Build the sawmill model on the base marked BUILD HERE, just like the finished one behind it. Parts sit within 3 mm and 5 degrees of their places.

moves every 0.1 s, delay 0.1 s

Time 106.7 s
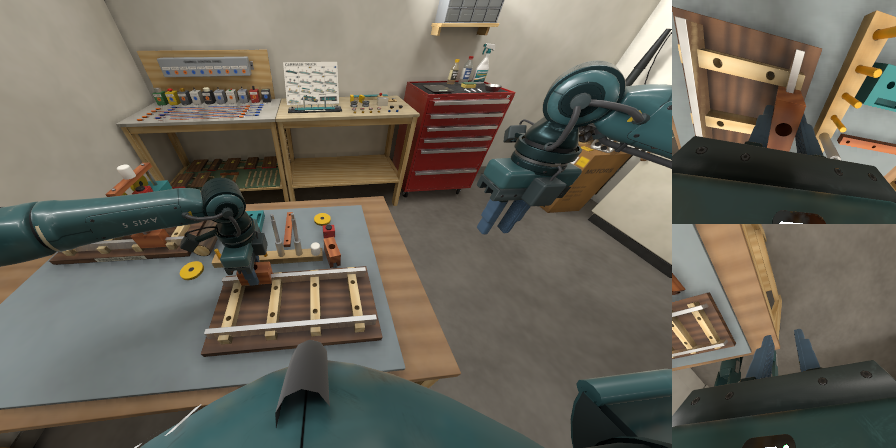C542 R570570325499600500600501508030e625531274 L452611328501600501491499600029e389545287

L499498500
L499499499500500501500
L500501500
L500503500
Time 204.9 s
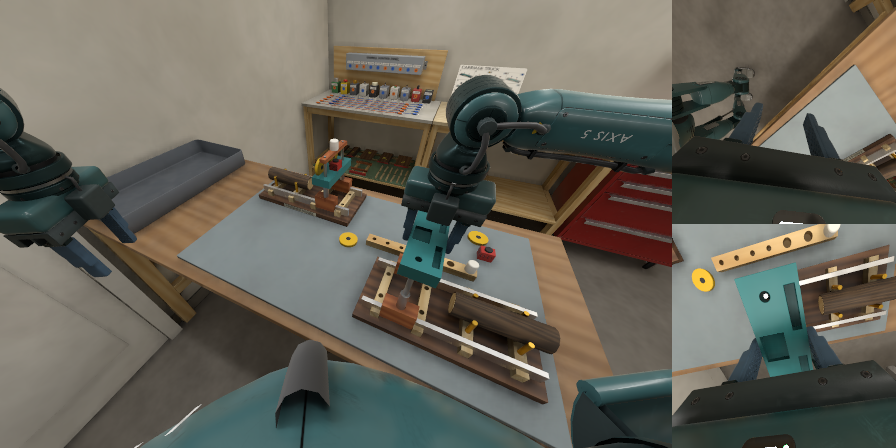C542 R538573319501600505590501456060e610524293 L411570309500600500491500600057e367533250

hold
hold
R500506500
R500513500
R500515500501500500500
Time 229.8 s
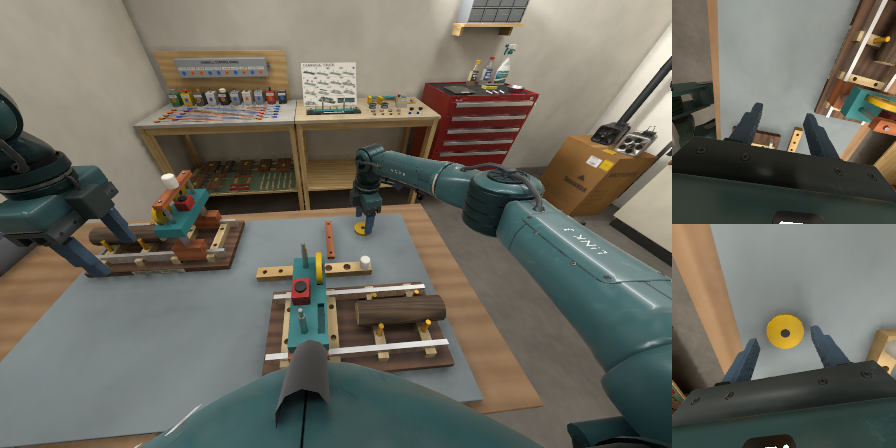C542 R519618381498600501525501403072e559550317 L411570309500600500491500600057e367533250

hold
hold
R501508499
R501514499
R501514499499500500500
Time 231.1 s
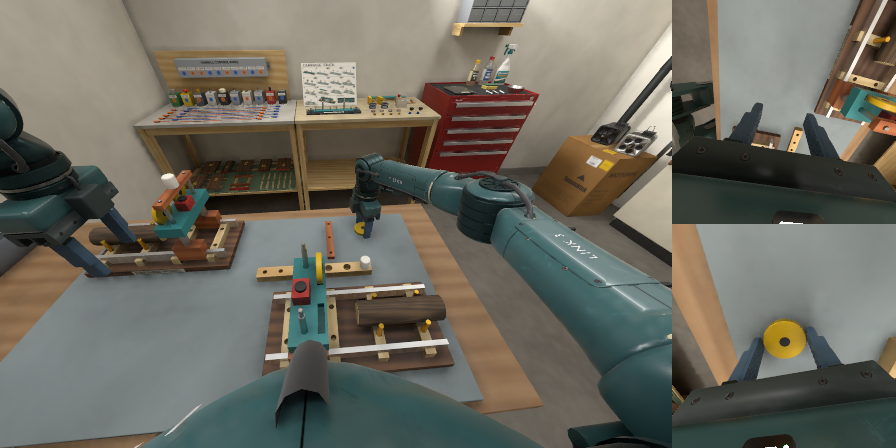C542 R519624380498600500525501403055e558553317 L411570309500600500491500600057e367533250

hold
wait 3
R499489498500500502500
R498477495499500505500
R495467486497501510500
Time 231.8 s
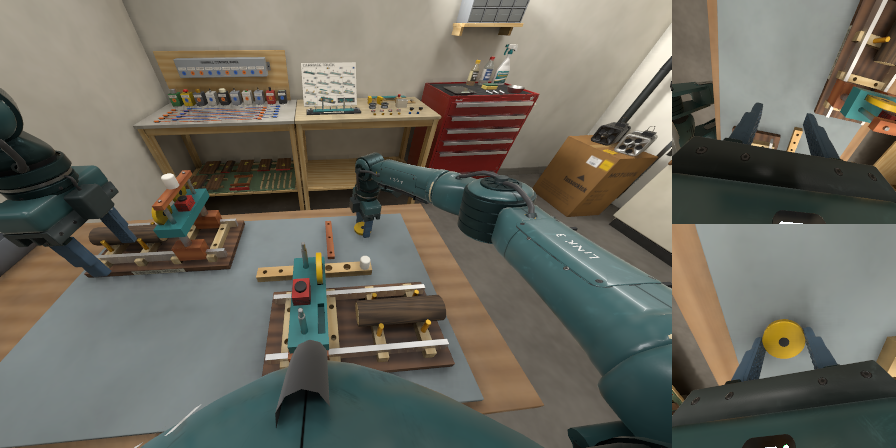C542 R519619379495600500525501403054e562551317 L411570309500600500491500600057e367533250

R491463474495502515500
R487462461495502520500
R483465450494502524500
R481469444493502526500e553505478
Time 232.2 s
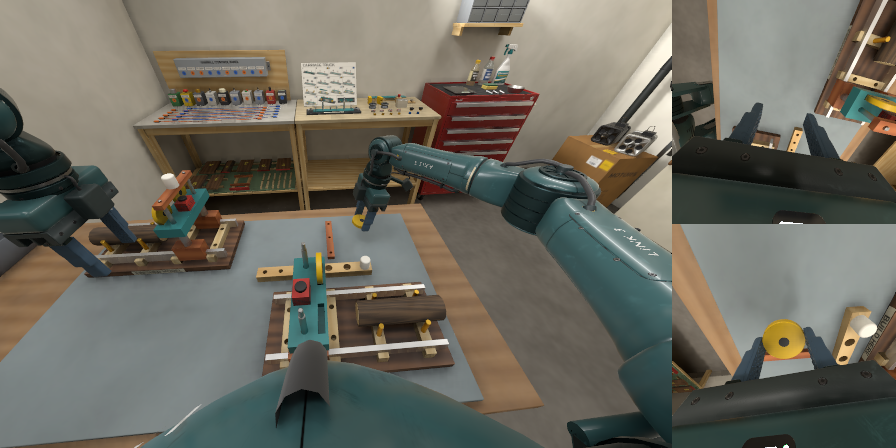C542 R514605366472596495523502403054e584548312 L411570309500600500491500600057e367533250

R481471443493503527500e548508475
R480471443493503528500e545512471
R481470443494503529500
R481469443494502529500
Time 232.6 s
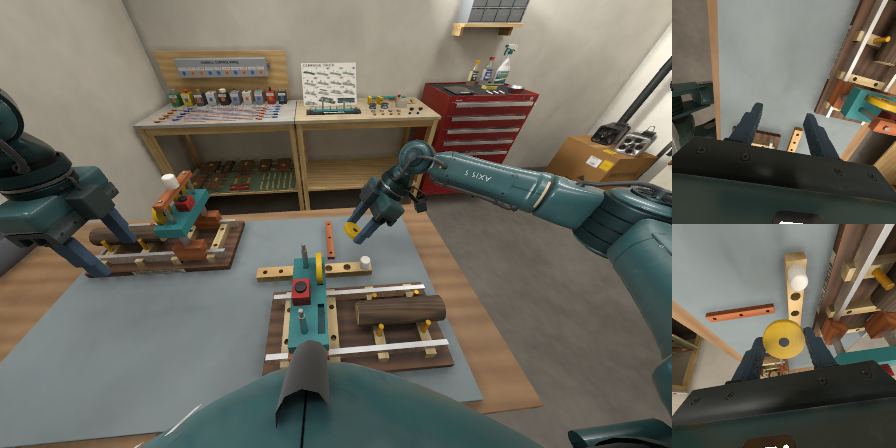C542 R505590339432573489517501402054e603553300 L411570309500600500491500600057e367533250

R481468443494502529500
R482467444495503529500
R483467445495503528500
R484469445496502527500
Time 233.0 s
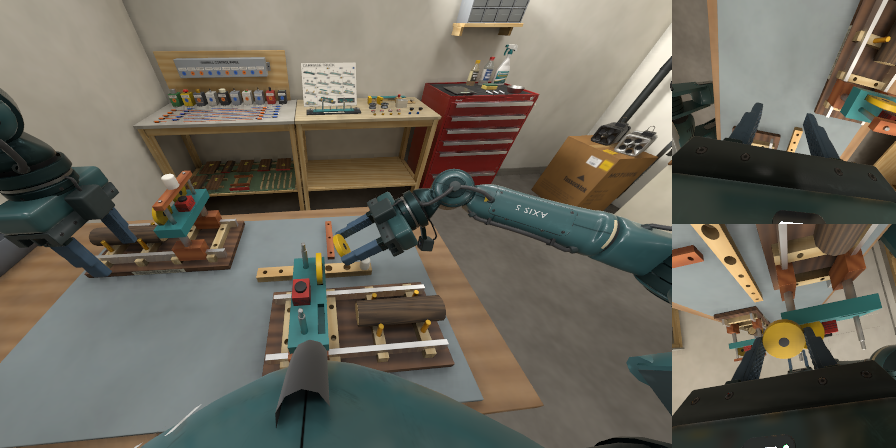C542 R499578318410542488513501401054e615559286 L411570309500600500491500600057e367533250

R485472446497502525500
R487484451498502521500
R489498458498501518500
R493512474498501513500
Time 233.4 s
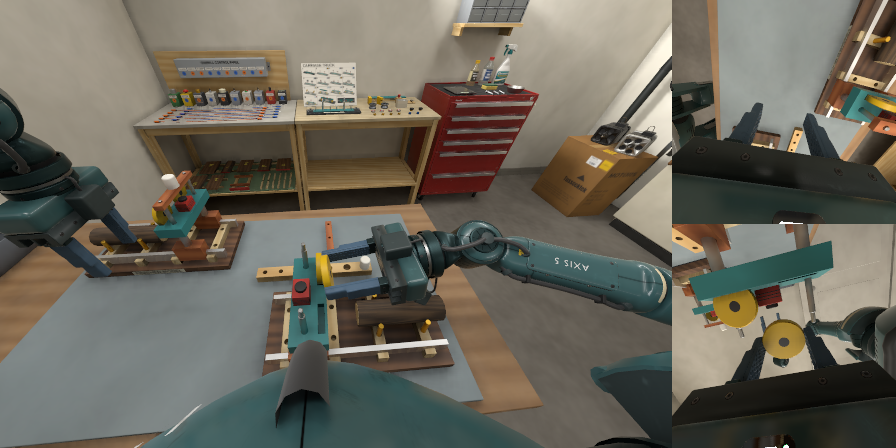C542 R493569295401509490510501401054e619569274 L411570309500600500491500600057e367533251

R497521489499500508500
R499519497
R499513499
R499507500
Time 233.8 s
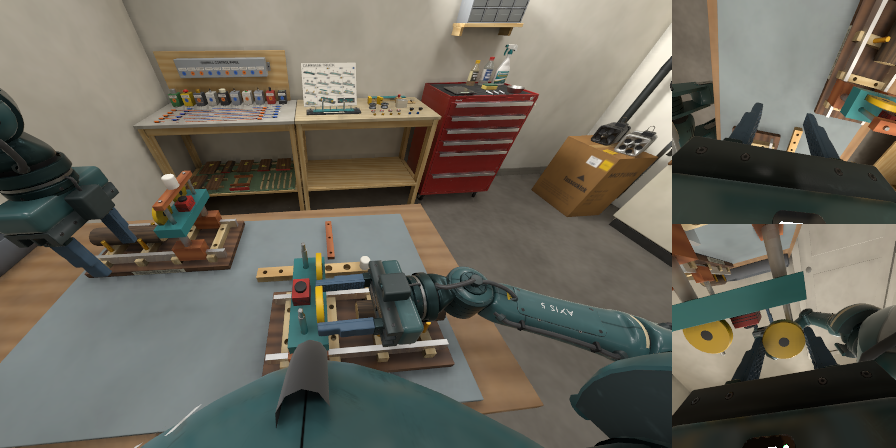C542 R492576291400498491509500400054e617578268 L411570309500600500491500600057e367533250

R500503500
hold
hold
hold
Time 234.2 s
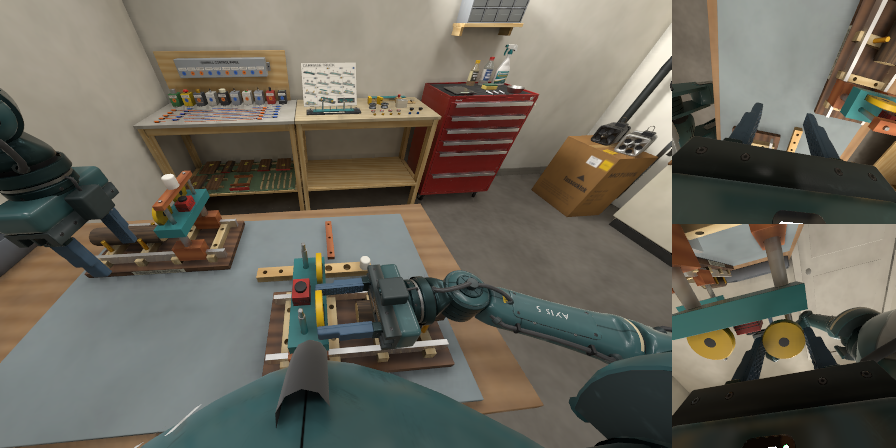C542 R491577291400499490510501400054e617578268 L411570309500600500491500600057e367533250

R500502502500501500500
R500504504500502500500
R500505504499502500500
R500505502
R500504501500501500500
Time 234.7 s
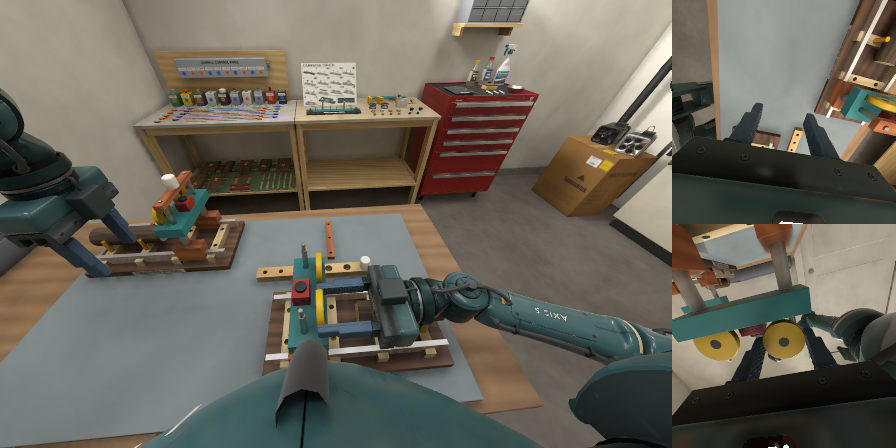C542 R491579292400499493507500400054e616579267 L411570309500600500491500600057e367533250

R500503501
R500503500
R500503500
hold
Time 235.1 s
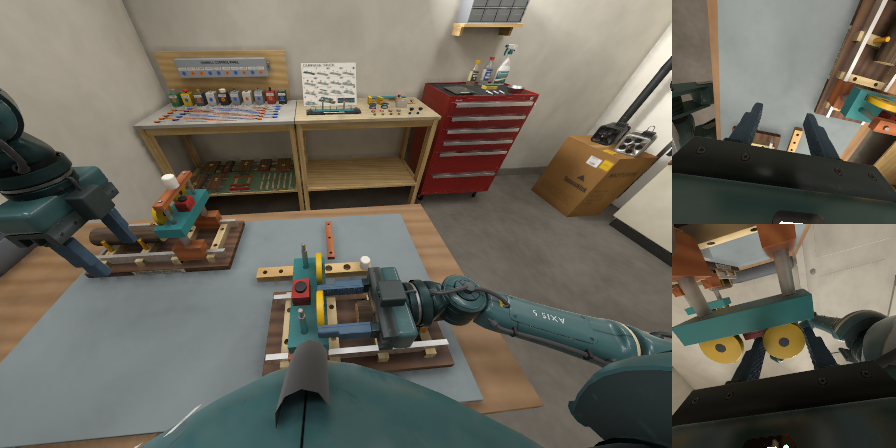C542 R492581292400499493507500400054e616580266 L411570309500600500491500600057e367533250

hold
hold
R499503499
R499506499
R500506500
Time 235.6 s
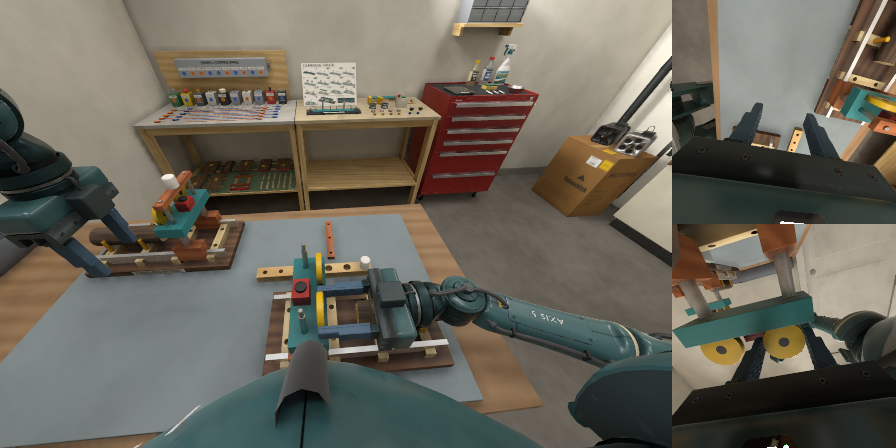C542 R491582292400499493507500400054e616581266 L411570309500600500491500600057e367533250

R500504501500500500511
R500502500
hold
hold
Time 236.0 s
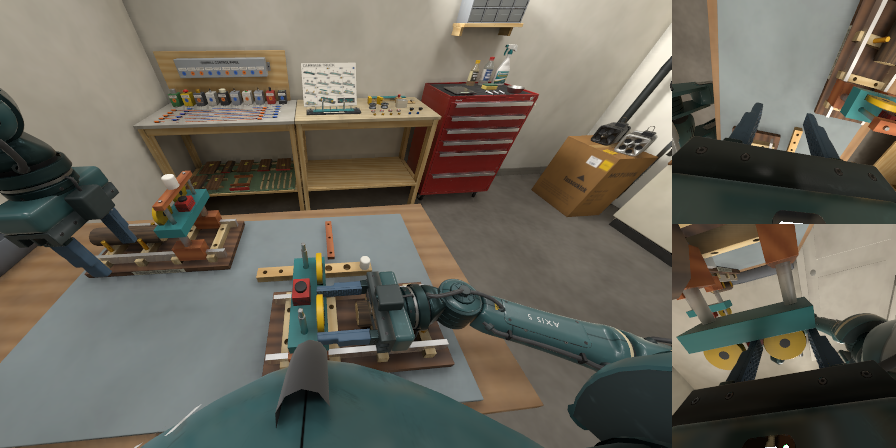C542 R491583292400499493507500400065e616581266 L411570309500600500491500600057e367533250

hold
hold
hold
hold
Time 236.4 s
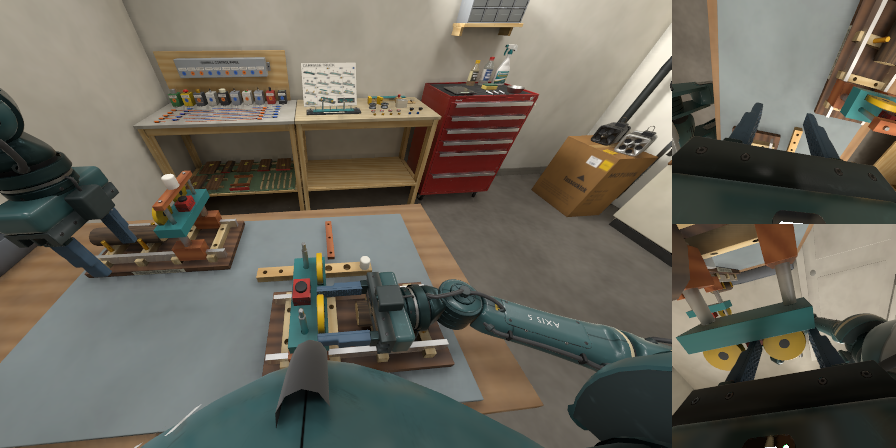C542 R491583292400499493507500400065e616581266 L411570309500600500491500600057e367533250

R508495501
R517490501
R524487502500501498500
R528485506500504496471
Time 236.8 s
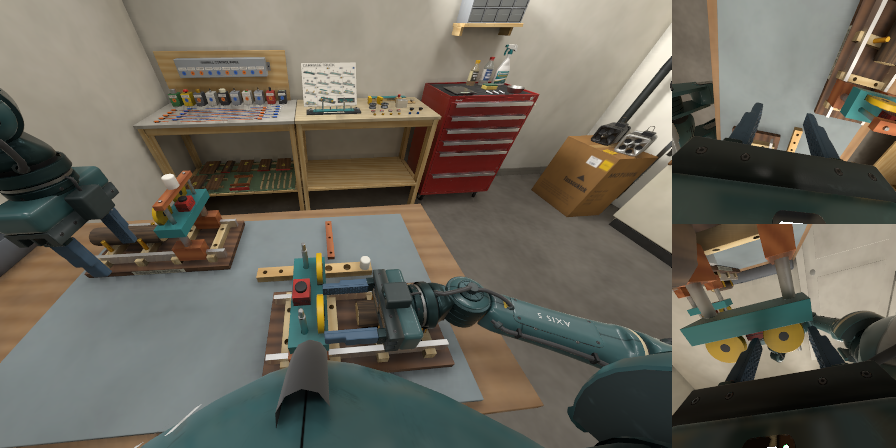C542 R496580292400499494506500400065e620576262 L411570309500600500491500600057e367533250

R532484519500510491500
R532486533499515485500
R521493541499515484500
R508501545498514486500
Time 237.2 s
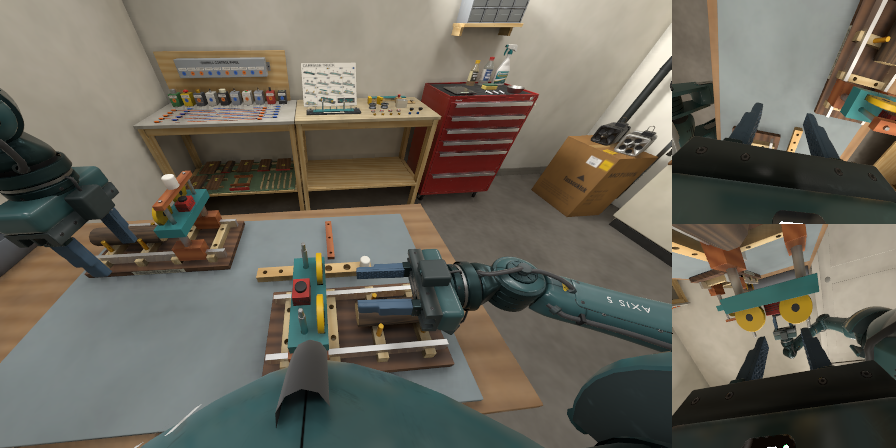C542 R510574303402517510490499401038e629556260 L411570309500600500491500600057e367533251

R501504545498513488500
R498505542497513489500
R496507539496513489500
R495508538496513489500
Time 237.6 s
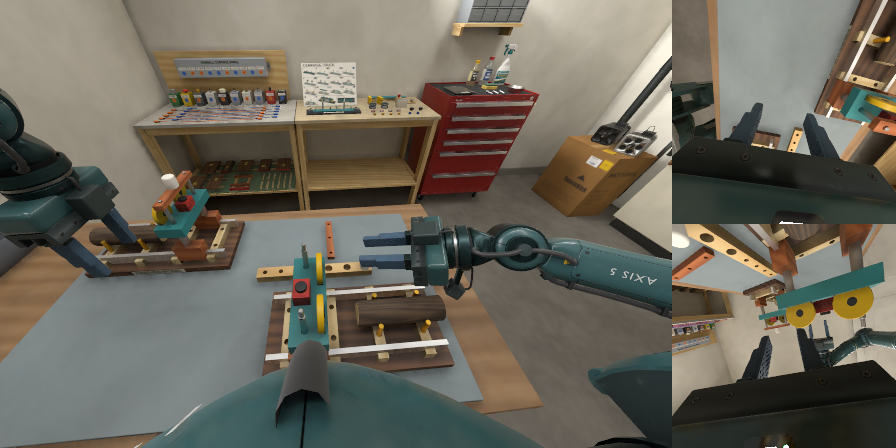C542 R510576321410534527471499404036e625555272 L411570309500600500491500600057e367533250

R494511543495515487500
R491514553492519483500
R490515558489523481500
R490516554487524481500
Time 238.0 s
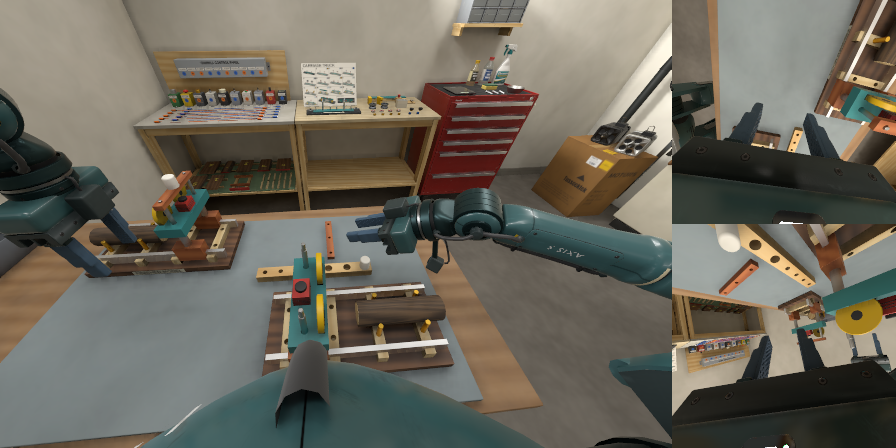C542 R506581341428556541449499414036e611560290 L411570309500600500491500600057e367533251

R490516546485525481500
R490516538484525482500e444489543
R491517531482524484500e445487535
R491519524480524486500
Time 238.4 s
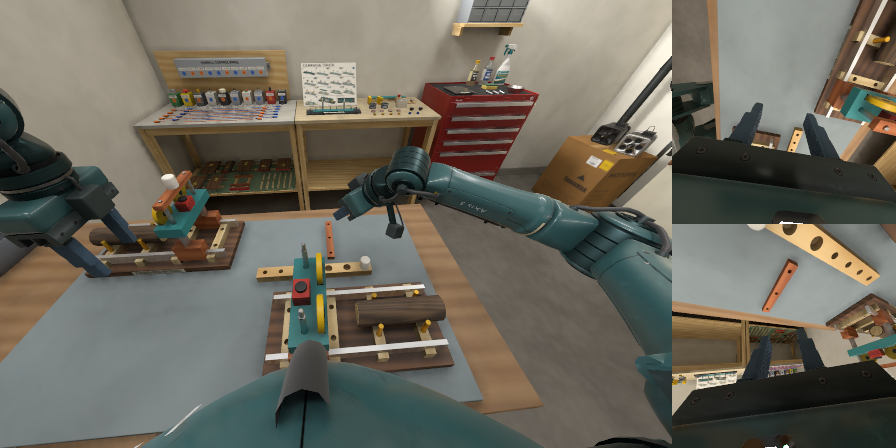C542 R501589362468584543419499442036e587557309 L411570309500600500491500600057e367533250

R490522518479524488500
R489526514479523490500
R490531511479522492500
R492536508481520494500
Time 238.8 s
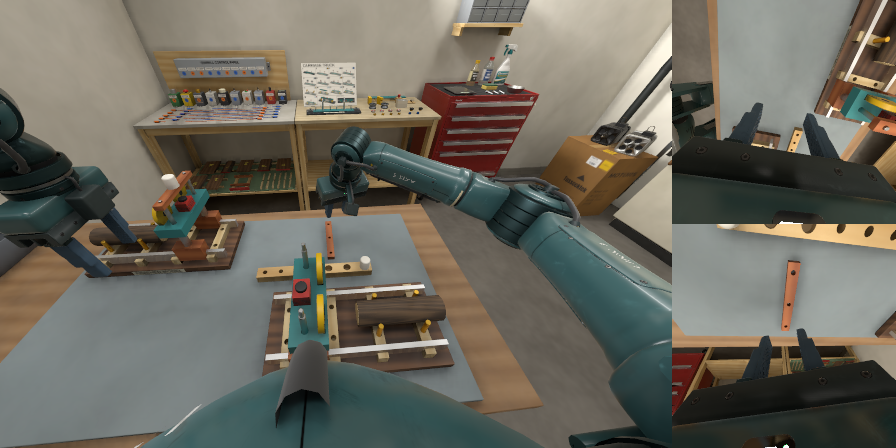C542 R496599368491597523405498470036e562555316 L411570309500600500491500600057e367533250

R495536505485516497500
R498534502488512499500
R499526500493508499500
R500518500
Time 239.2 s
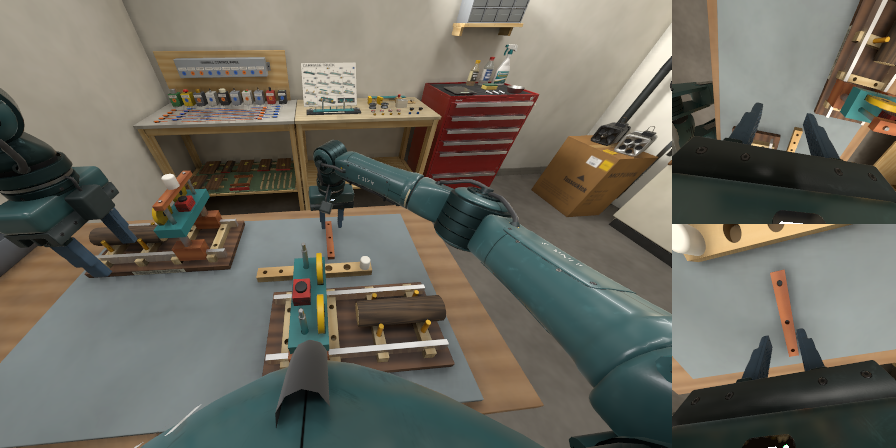C542 R494615370499600501400499493036e548558315 L411570309500600500491500600057e367533250

R500510501500500500500
hold
R500501500
hold
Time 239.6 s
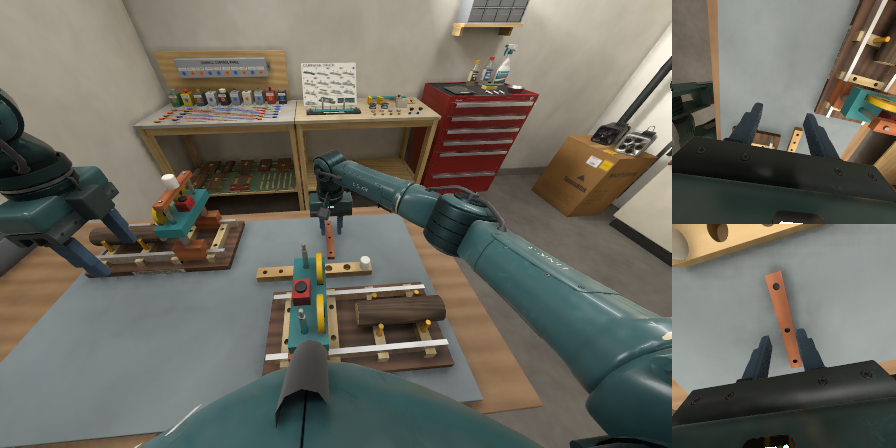C542 R494618370499600501400499493036e547559315 L411570309500600500491500600057e367533250

hold
hold
R497507498
R494515496499499500500
R495516496
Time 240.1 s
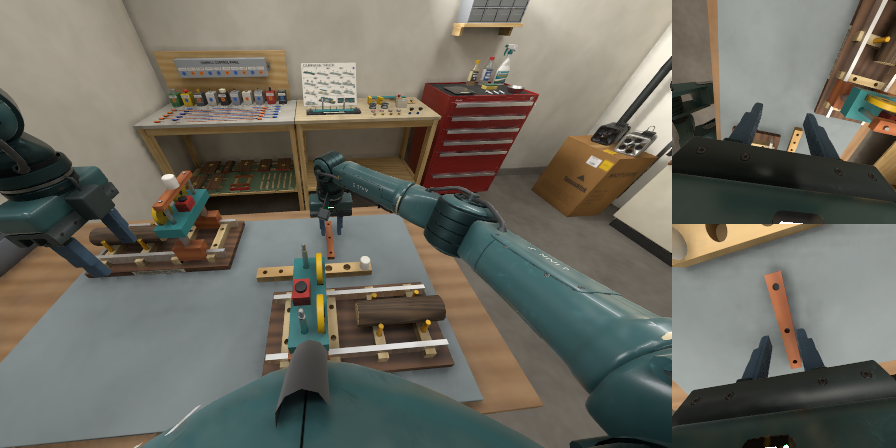C542 R493621369499600500400499493036e546561314 L411570309500600500491500600057e367533250

R498511499
R500506500
hold
hold
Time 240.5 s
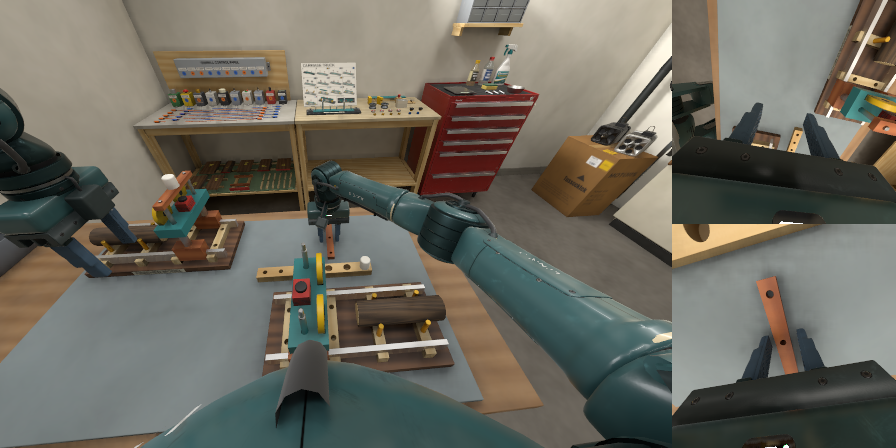C542 R492624369499600500400499492036e545562314 L411570309500600500491500600057e367533250

R500500500500500500474
hold
hold
hold
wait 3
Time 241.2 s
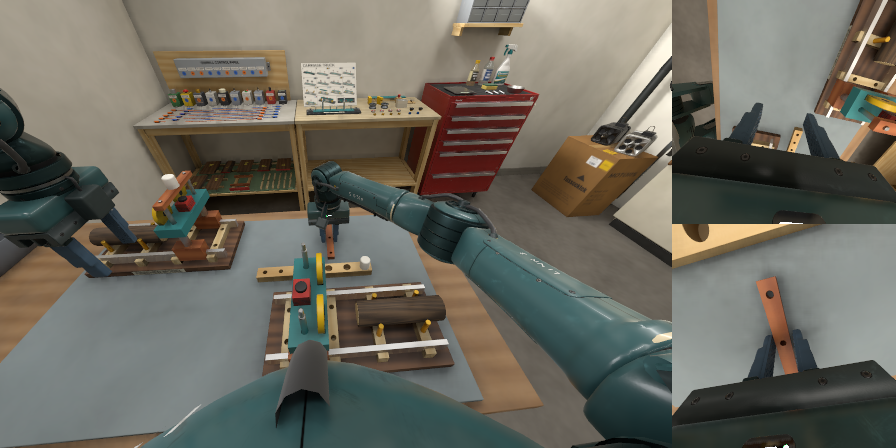C542 R492624369499600500400499492020e545562314 L411570309500600500491500600057e367533250

hold
hold
hold
R500489500
R501477500
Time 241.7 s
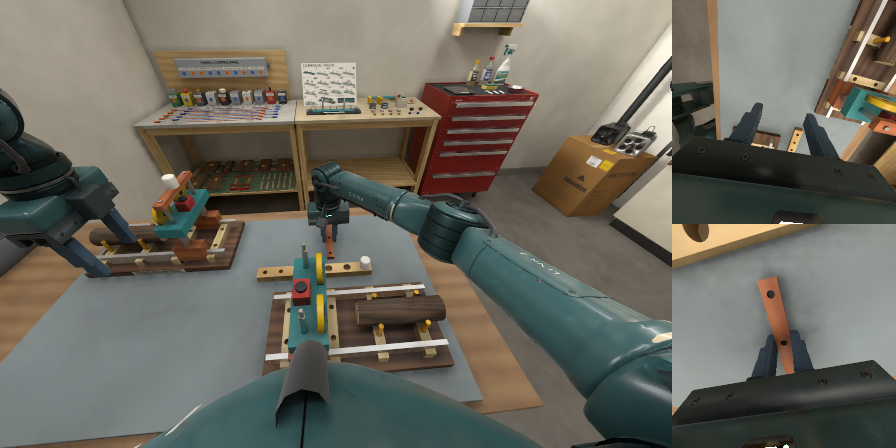C542 R492622369499600500400499492020e545561314 L411570309500600500491500600057e367533250

R501464500
R501454499
R501446499
R501442497
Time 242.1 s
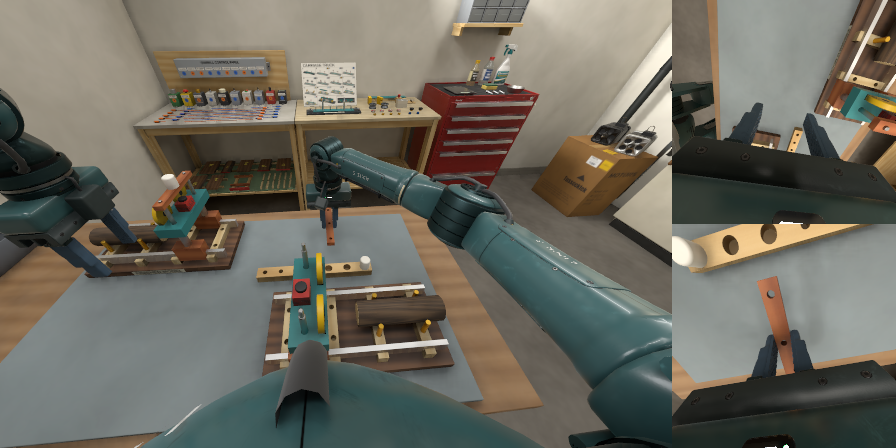C542 R493603368499600500400499492020e549553317 L411570309500600500491500600057e367533250

R499442489
R498446478
R497455465500500500500e519479502
R496464455e524471501 Le500501500
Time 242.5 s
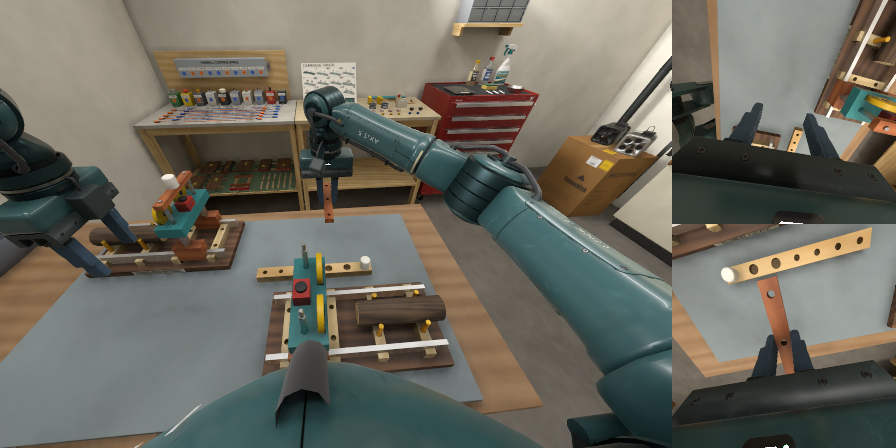C542 R492579359499600501400499492020e554543318 L411570309500600500491500600057e367533250

R494473448e522466499
R494479444e519468497
R494484442e514473496
R493485442e506481497
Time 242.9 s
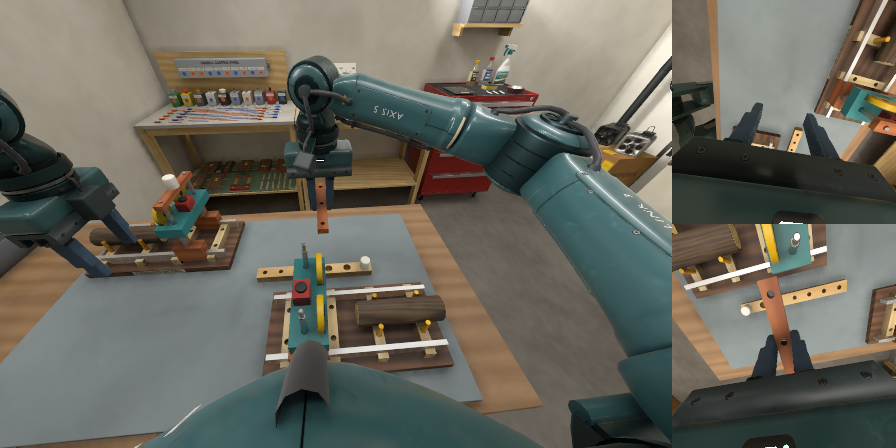C542 R490569335499600501400499492020e563529317 L411570309500600500491500600057e367533251

R492485442e500487498
R493486443e497488498
R493489448
R493493455
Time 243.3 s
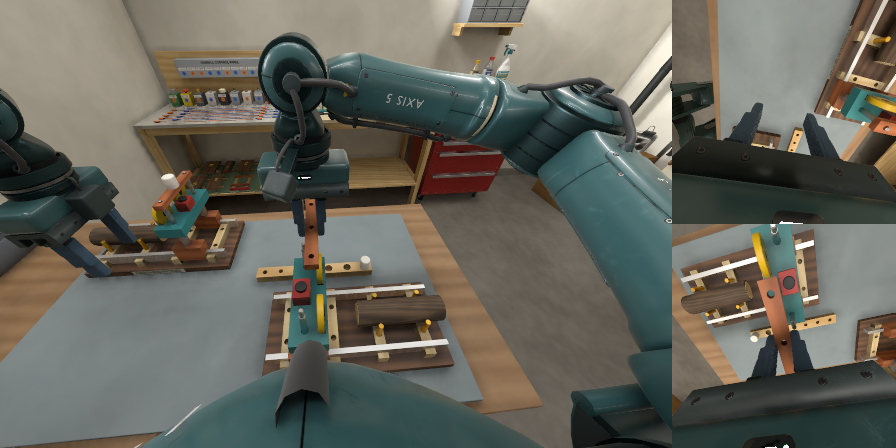C542 R487563309499600501400499492020e562523316 L411570309500600500491500600057e367533251

R495504466499499500500
R497513478
R498515489
R499511497
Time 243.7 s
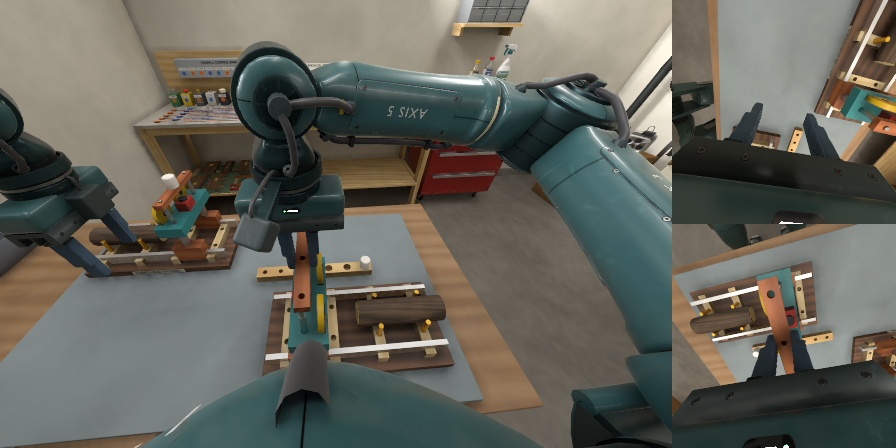C542 R486567300499600500400499491020e559524316 L411570309500600500491500600057e367533251

R499506500
hold
hold
R500500500
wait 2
R499503501499501501500
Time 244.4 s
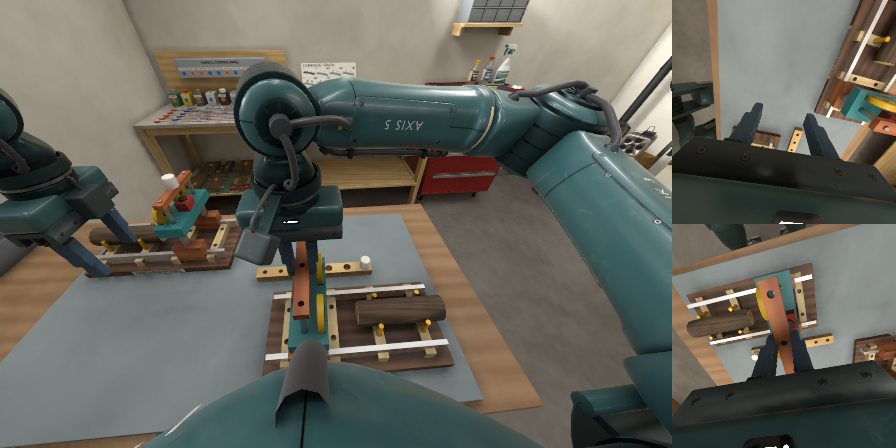C542 R485568300499600500400499491020e559525316 L411570309500600500491500600057e367533251

R498505501499502501500
R498505501
R499504500
R500504500
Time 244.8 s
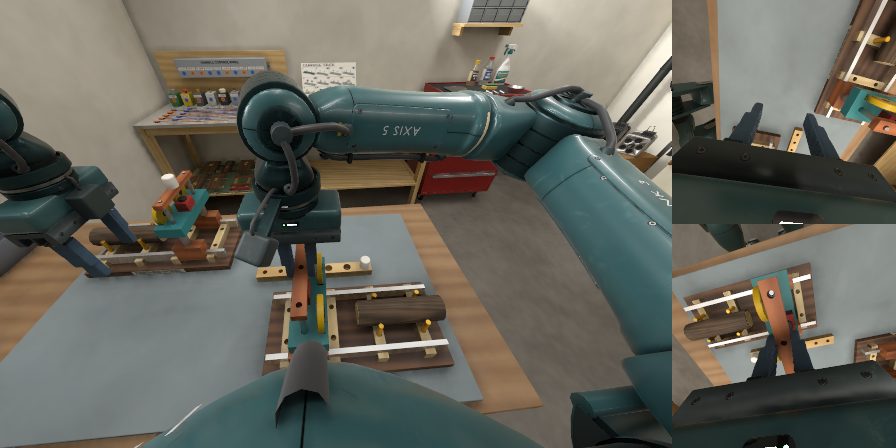C542 R485570301498600499400498493020e559526317 L411570309500600500491500600057e367533251

R500503500
hold
hold
hold
R500505500
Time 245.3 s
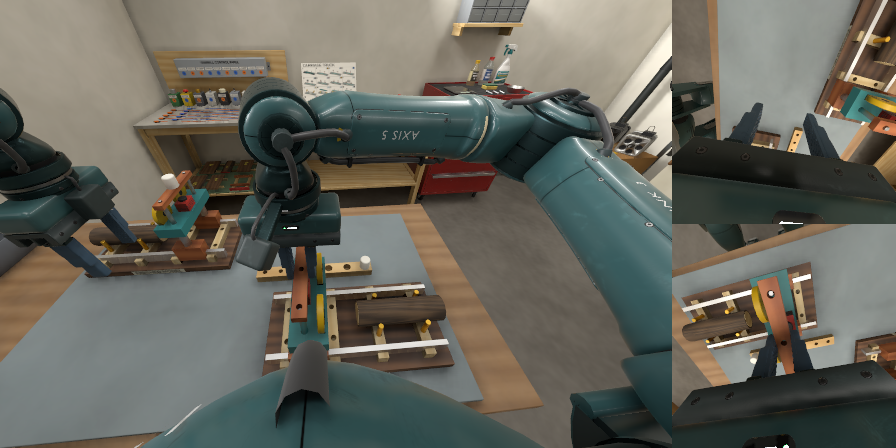C542 R485571301498600499400498493020e559526317 L411570309500600500491500600057e367533251

R500509500
R500508500
R500505500500500501510
R500503500
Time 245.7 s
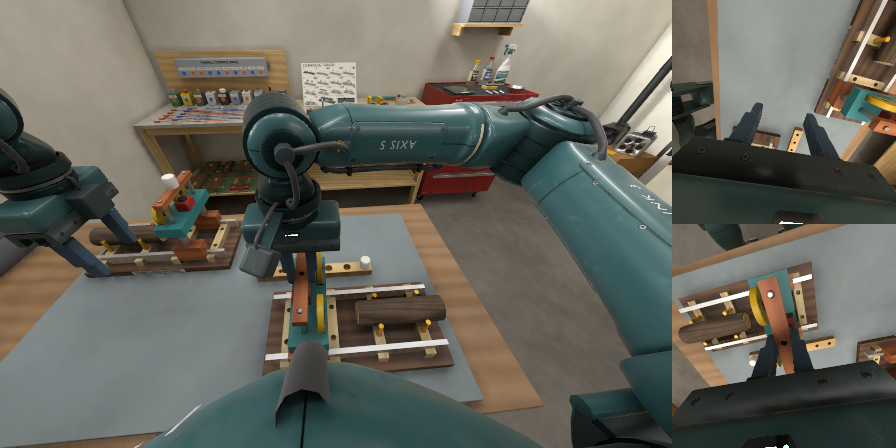C542 R485574301498600499400498493022e560528317 L411570309500600500491500600057e367533251

hold
hold
hold
hold
R500491500
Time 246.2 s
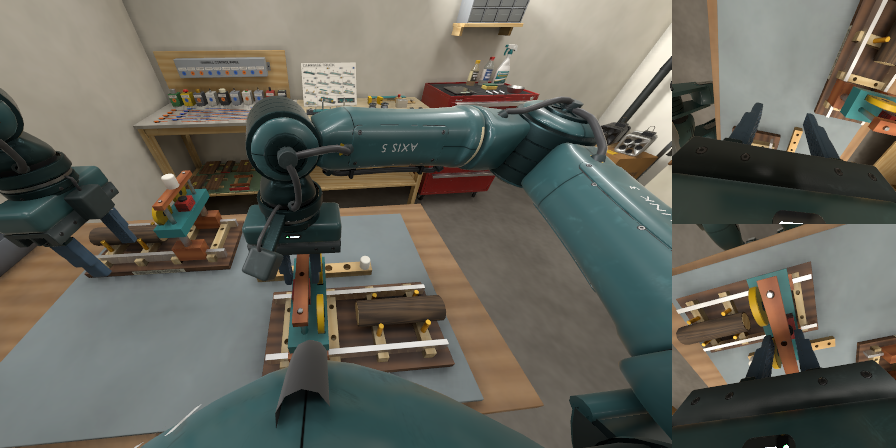C542 R485574301498600499400498493030e560528317 L411570309500600500491500600057e367533250

R501481501500499500500
R504476505500493499500
R510477511500486499513
R518490522500478500500
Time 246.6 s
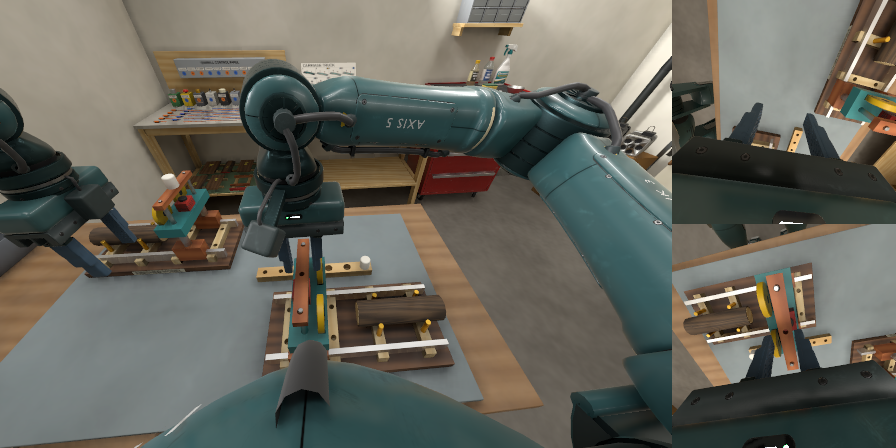C542 R487565303498600499402498482032e561524316 L411570309500600500491500600057e367533251

R526507532500472500500e528507498
R528518534500469500500e530506496
R526522532501468500500e527511496
R524524530501467499500e523517497
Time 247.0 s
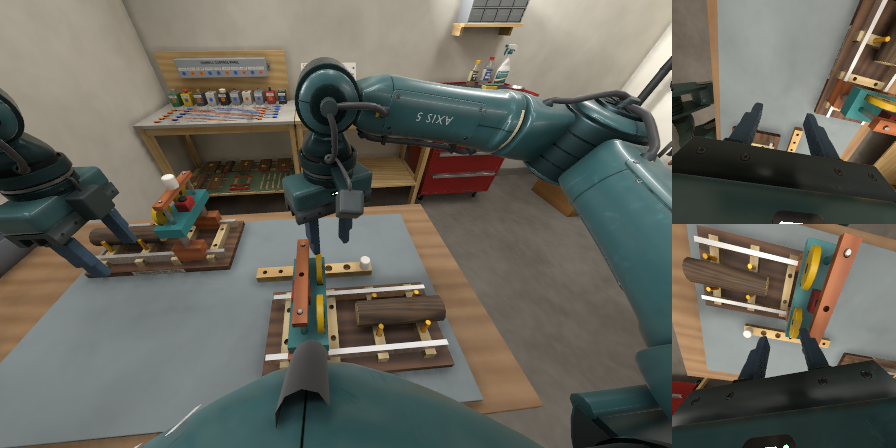C542 R499573319499600499423499436043e574529315 L411570309500600500491500600057e367533251

R523524529501468499500
R523526527500468500500
R522529525500468500500
R520532524501468500500
